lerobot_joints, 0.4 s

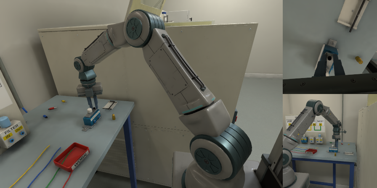R joints 39 38 16 82 -11 62 -133, 573 -282 70, 0 0 -100, -93 -37 0, 16. Torso joints 500. Base. Camera 184 312 453, 20 -87 -44, -98 -20 -5
{"j1.pos": 39.1, "j2.pos": 38.3, "j3.pos": 16.0, "j4.pos": 81.6, "j5.pos": -11.2, "j6.pos": 61.8, "j7.pos": -132.9, "grip.pos": 14, "t1.pos": 500.2, "forward.pos": 0.0, "left.pos": 0.0, "turn_left.pos": 0.0}

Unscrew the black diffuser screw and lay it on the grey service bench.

{"j1.pos": 32.1, "j2.pos": 37.5, "j3.pos": 5.1, "j4.pos": 81.6, "j5.pos": -3.3, "j6.pos": 61.2, "j7.pos": -89.5, "grip.pos": 14, "t1.pos": 500.2, "forward.pos": -0.1, "left.pos": 0.0, "turn_left.pos": 0.0}
